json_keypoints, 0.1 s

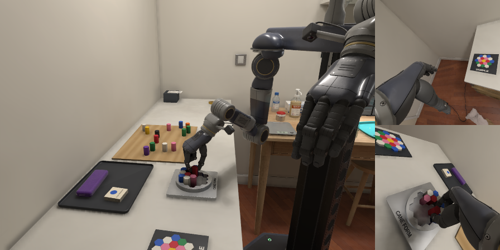R 441 -220 58, 1 0 -100, 95 -30 1, 8, tips 15 31 124, 15 63 125, 7 45 63, -10 43 56, -22 42 51. L 559 240 353, 0 0 -100, -100 0 0, 96, tips 15 12 123, 21 -106 124, 4 -106 125, -13 -107 122, -28 -104 102. Base. Camera 957 401 522, -58 -74 -34, -79 62 -1
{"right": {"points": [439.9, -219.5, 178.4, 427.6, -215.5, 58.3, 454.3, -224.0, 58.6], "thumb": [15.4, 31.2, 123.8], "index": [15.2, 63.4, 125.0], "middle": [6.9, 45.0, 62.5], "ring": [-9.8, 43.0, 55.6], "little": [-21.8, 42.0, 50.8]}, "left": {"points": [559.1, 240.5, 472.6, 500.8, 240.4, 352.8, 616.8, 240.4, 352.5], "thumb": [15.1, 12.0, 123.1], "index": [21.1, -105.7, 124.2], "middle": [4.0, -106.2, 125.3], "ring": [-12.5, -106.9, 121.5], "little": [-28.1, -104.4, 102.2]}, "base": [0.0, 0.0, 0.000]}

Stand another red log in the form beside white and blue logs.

{"right": {"points": [439.2, -220.5, 173.1, 430.9, -217.8, 53.0, 449.9, -223.9, 53.2], "thumb": [16.3, 40.9, 121.0], "index": [16.3, 53.6, 122.2], "ring": [-10.0, 43.3, 55.4], "little": [-21.5, 41.9, 50.8]}, "left": {"points": [559.0, 240.3, 472.7, 500.8, 240.2, 352.8, 616.8, 240.2, 352.6]}, "base": [0.0, 0.1, 0.000]}
